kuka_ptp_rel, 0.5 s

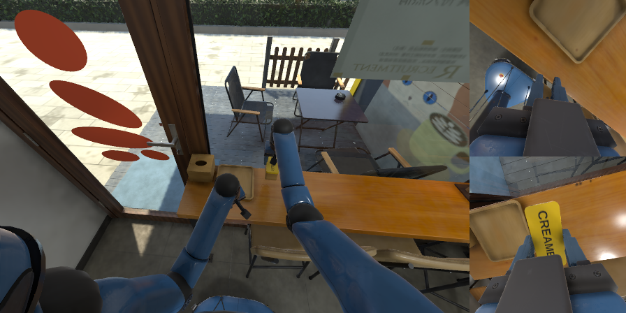R joints -12 43 70 -2 -104 11, 683 -97 1105, 15 0 -99, -1 -100 0, 54. L joints -24 8 118 -4 -110 55, 475 61 1063, 27 -4 -96, 53 -83 18, 19. Torso joints 816. Base. Camera 109 11 1741, 68 8 -73, 12 -99 0

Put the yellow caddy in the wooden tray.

R: PTP_REL {A1 0.02, A2 -0.10, A3 0.25, A4 0.01, A5 -0.12, A6 -0.02}
R: GRIP(44.4)
L: PTP_REL {A1 -0.08, A2 -0.04, A3 0.10, A4 -0.05, A5 -0.04, A6 0.05}
SET_base({forward -8.3, left 103.5, turn_left 0.92})
